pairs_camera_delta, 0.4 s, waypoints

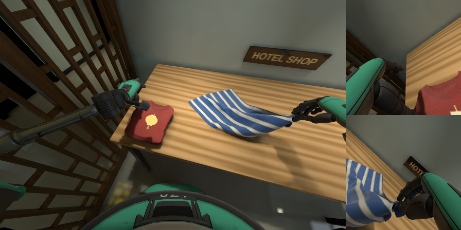R 448 1 411, 0 22 97, 0 -97 22, 0, tips 15 45 123, 22 57 125, 4 54 125, -13 51 122, -28 53 109. L -149 -85 536, 5 22 98, -13 97 -21, 96, tips 16 12 123, 21 -102 125, 4 -106 126, -13 -107 122, -28 -104 102. Base. Head 0 48. Camera 1323, 0 -60 -80

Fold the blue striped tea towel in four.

R: position x=+37 y=+56 z=-9 rotation rx=-5.3 ry=+2.2 rz=+3.4 thumb thumb_x=+3 thumb_y=+25 thumb_z=-13 index index_x=-2 index_y=-16 index_z=-7 middle middle_x=+1 middle_y=-7 middle_z=-4 ring ring_x=+0 ring_y=+1 ring_z=+0 little little_x=+0 little_y=+1 little_z=+0 | L: position x=+0 y=+0 z=+0 rotation rx=+0.2 ry=+0.0 rz=-0.2 thumb thumb_x=+0 thumb_y=+0 thumb_z=+0 index index_x=+0 index_y=-3 index_z=-1 middle middle_x=+0 middle_y=+0 middle_z=+0 ring ring_x=+1 ring_y=+0 ring_z=+0 little little_x=+0 little_y=+0 little_z=+0 | base forward=+0 left=+0 turn_left=+0.0
